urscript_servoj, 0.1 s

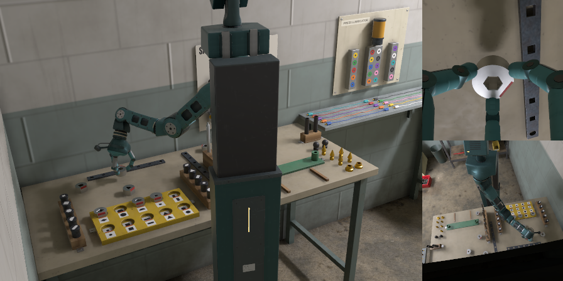R joints -50 39 58 34 -97 78, 379 438 60, 17 7 -98, 89 -44 12, 43, tips 0 -29 152, 26 15 152, -27 16 152. Torso joints 707. Base. Camera -1433 354 990, 89 -16 -42, -20 -98 -3
servoj([-0.8814, 0.6848, 1.0068, 0.5912, -1.6937, 1.3608])
rq_move(181)
set_thumb([0.000, -0.029, 0.152])
set_index([0.026, 0.015, 0.152])
set_middle([-0.027, 0.016, 0.152])
set_torso([0.707])
set_base([0.000, 0.000, 0.0000])

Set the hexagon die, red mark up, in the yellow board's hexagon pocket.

servoj([-0.8936, 0.6173, 1.1473, 0.4847, -1.8086, 1.0944])
rq_move(207)
set_thumb([0.000, -0.004, 0.140])
set_index([-0.005, -0.003, 0.134])
set_middle([0.004, -0.002, 0.134])
set_base([0.000, 0.000, -0.0001])
